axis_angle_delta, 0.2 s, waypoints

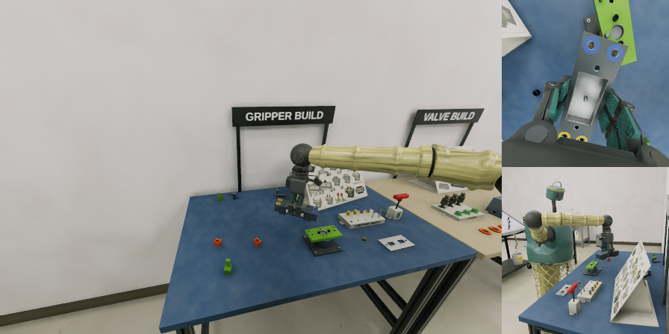R 720 -211 130, 0 0 -100, -90 43 0, 56. Base. Camera 143 -4 559, 92 -3 -39, -3 -100 0

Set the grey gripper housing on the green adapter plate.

position: -9.2 -7.3 1.3; rotation: 0.01 0.02 1.00 23.7; gripper: 4.6
